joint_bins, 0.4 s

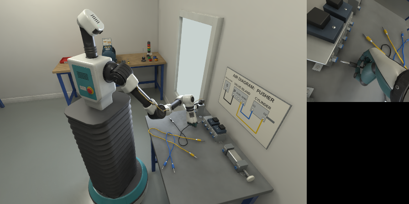R joints 15 30 68 7 -96 142, 380 -553 23, 32 -3 -95, -82 -51 -26, 0, tips 16 35 106, 19 54 108, 7 46 62, -10 43 56, -22 42 51. Torso joints 398. Base. Camera -636 -725 892, 74 39 -55, 46 -89 -1

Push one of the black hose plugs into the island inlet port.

137 128 115 126 132 124 1 128 128 128 128 128 128 128 128 128 128 128 128 128 128 128 128 128 128 128
